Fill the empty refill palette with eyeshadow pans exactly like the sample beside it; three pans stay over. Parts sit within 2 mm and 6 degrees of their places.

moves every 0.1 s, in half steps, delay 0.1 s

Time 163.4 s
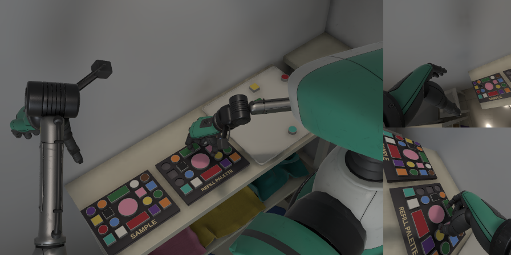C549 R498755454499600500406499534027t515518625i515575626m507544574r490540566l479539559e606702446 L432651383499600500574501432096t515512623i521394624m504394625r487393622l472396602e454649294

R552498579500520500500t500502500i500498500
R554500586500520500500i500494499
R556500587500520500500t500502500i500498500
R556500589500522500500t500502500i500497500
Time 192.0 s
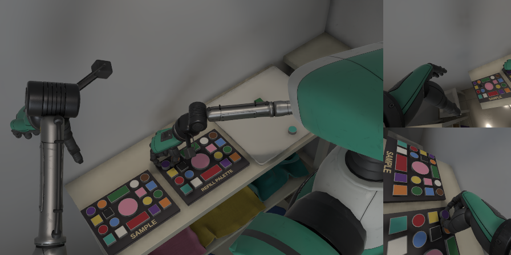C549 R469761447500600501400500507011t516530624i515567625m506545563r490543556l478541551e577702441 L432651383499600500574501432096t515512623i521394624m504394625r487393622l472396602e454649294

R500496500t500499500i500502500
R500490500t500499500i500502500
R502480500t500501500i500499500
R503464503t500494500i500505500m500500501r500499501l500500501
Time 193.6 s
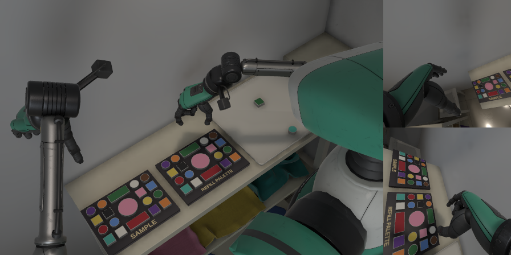C549 R492731461499600501400499506039t515510624i515584625m506543574r490541566l479539559e601691454 L432651383499600500574501432096t515512623i521394624m504394625r487393622l472396602e454649294

hold
hold
hold
hold
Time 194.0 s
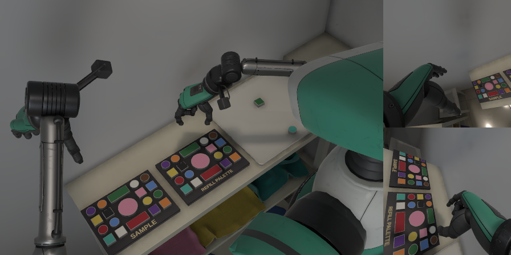C549 R492731461500600501400500506039t515510624i515584625m506543574r490541566l479539559e601691454 L432651383499600500574501432096t515512623i521394624m504394625r487393622l472396602e454649294

hold
hold
hold
hold
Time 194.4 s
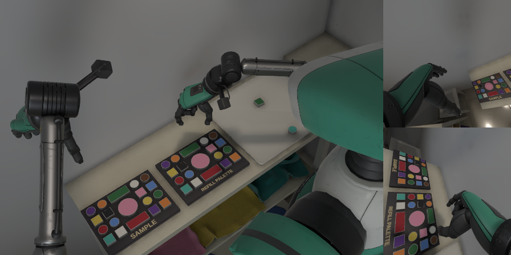C549 R492731461500600501400500506039t515510624i515584625m506543574r490541566l479539559e601691454 L432651383499600500574501432096t515512623i521394624m504394625r487393622l472396602e454648294

done
